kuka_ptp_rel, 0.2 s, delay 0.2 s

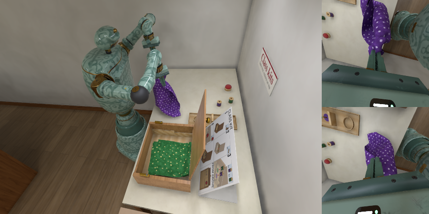R joints 106 32 -82 117 -125 118 117, 420 -95 292, 15 3 -99, -93 -32 -15, 2. L joints 130 29 -83 114 159 -119 32, 359 82 413, 13 -2 -99, -98 13 -13, 3. Torso joints 325. Base. Camera 575 -971 959, -16 69 -70, 99 9 -14

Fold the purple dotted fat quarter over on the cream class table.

R: PTP_REL {A1 4.51, A2 2.94, A3 3.99, A4 3.25, A5 3.12, A6 4.90, A7 3.62}
R: GRIP(0.4)
L: PTP_REL {A1 2.36, A2 1.64, A3 0.43, A4 1.11, A5 1.31, A6 -0.60, A7 0.61}
L: GRIP(0.0)
